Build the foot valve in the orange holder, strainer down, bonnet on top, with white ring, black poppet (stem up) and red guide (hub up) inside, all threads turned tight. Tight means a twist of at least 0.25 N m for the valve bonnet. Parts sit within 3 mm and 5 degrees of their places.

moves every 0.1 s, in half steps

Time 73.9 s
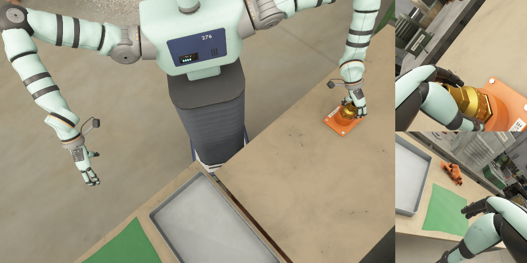C564 R384695310500600500514500401080t513490603i518589604m503590605e359609390 L621756379499600500445500584062t513498605i518423605m503423606e607649437

hold
L498496506501498498500i500505500m500505500
Lt500501500i500505500m500505500
Lt500489500i500507500m500504499
Lt502472496i499517498m500509498
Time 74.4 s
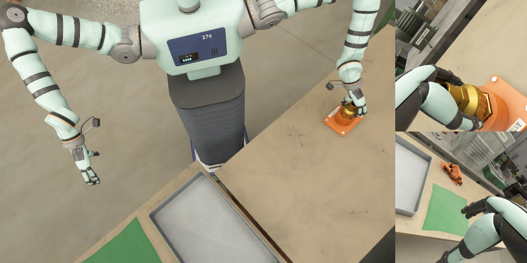C564 R385695311500600500514500401080t513490603i518589604m503590605e359609390 L621757380500600500442500582052t513494605i518429605m503429606e607649436

Lt503457489i499526495m501514497
L500496500500518500500t503458488i499526495m501514497
L498496499498546501500t503459487i499527493m501516496
L495498496498572501500t502463490i499524495m501515497
Re501500498 L496498499500590500500t502469493i499519497m501512498e483572587
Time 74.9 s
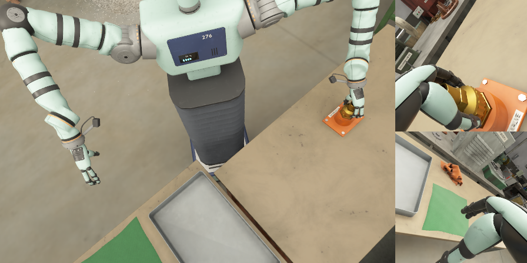C564 R385695311501600500514500401080t513490603i518589604m503590605e359609389 L620757380499600500480500598048t511493605i518433605m503431605e606652441

L503496505502600499500t503477497i499511499m501508499
L505498506501604498500t503484498i499505499m501505499
L501498502498606499500t501488499i499505499m501504499
L500498500499606502500t499492499i499505499m501504499
L501498498499606502500t498493500i499504500m501504500
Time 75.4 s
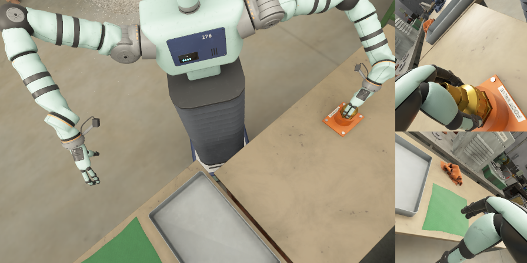C564 R384695311501600500514500401080t513490603i518589604m503590605e359609389 L621757381500600500571500570051t514493604i518430605m503429605e604671445

L502496499500608500500t499488499i499507500m500505500
L500496500500608500500t499480498i499511499m500507499
L501496498502606501500t500471495i499517498m500511498
L501496496502608499500i500517498
L499496496501608498500
